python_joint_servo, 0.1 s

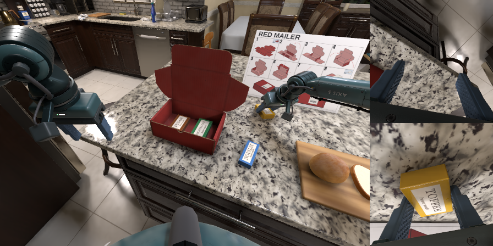R joints 95 46 -113 68 -89 44 -162, 659 -348 935, 49 6 -87, -12 99 0, 50. L joints 102 62 -86 127 -86 94 -114, 383 230 1065, 18 0 -98, 0 100 0, 71. Torso joints 414. Base. Head 0 42. Camera 113 0 1349, 74 0 -67, 0 -100 0
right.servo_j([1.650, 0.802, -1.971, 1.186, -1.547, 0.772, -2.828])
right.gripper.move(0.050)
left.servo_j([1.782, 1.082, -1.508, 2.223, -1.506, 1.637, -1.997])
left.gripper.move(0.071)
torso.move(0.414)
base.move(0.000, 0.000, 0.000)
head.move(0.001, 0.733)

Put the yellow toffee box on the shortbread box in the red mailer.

right.gripper.move(0.039)
base.move(0.000, 0.000, 0.001)
